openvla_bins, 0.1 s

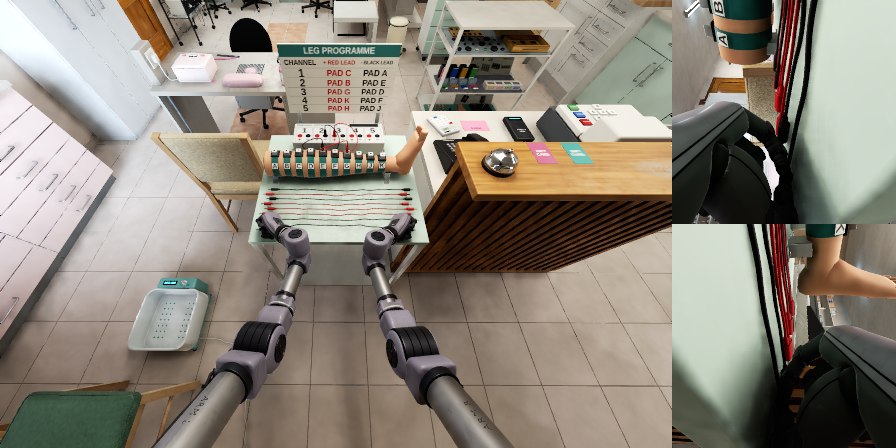R 286 22 857, 80 28 53, 13 -94 30, 0, tips 15 35 107, 22 57 109, 5 44 66, -12 41 58, -27 37 54. L -284 20 859, -80 30 53, 15 94 -30, 0, tips 15 -35 107, 22 -57 109, 5 -44 65, -12 -41 58, -27 -39 53. Base. Head 0 60. Camera 1579, 0 -50 -87

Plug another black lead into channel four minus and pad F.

127 122 123 128 121 132 0 128 126 129 128 129 129 128 128 128 128 129 127 128 128 128 129 123 123 127 135 124 1 128 128 129 128 127 129 128 127 128 128 127 127 128 128 128 128 128 128 128 128
